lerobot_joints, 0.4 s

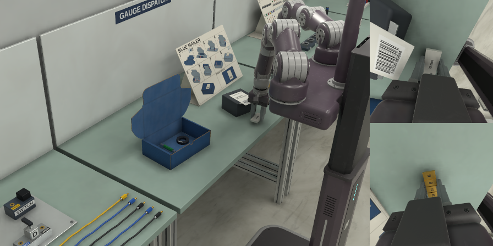R joints 38 86 -1 67 0 29 42, 439 -485 29, 0 1 -100, -99 -17 0, 28. L joints -53 65 37 54 0 24 -33, 327 -162 28, 0 0 -100, -100 -7 0, 34. Torso joints 881. Base. Camera -497 1601 1174, 49 -70 -53, -81 -58 2
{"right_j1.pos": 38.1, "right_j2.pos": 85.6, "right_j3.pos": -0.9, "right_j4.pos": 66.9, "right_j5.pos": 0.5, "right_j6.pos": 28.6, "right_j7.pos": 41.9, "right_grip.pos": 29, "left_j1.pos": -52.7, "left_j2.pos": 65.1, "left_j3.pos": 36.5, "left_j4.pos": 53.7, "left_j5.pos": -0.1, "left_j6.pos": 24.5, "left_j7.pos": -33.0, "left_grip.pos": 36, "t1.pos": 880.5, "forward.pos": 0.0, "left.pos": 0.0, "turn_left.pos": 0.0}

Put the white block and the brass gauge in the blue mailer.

{"right_j1.pos": 30.5, "right_j2.pos": 69.3, "right_j3.pos": 4.0, "right_j4.pos": 85.0, "right_j5.pos": -0.7, "right_j6.pos": 22.3, "right_j7.pos": 30.4, "right_grip.pos": 0, "left_j1.pos": -44.1, "left_j2.pos": 48.3, "left_j3.pos": 42.6, "left_j4.pos": 67.4, "left_j5.pos": 0.1, "left_j6.pos": 21.7, "left_j7.pos": -15.9, "left_grip.pos": 26, "t1.pos": 880.6, "forward.pos": 0.0, "left.pos": 0.1, "turn_left.pos": 0.0}
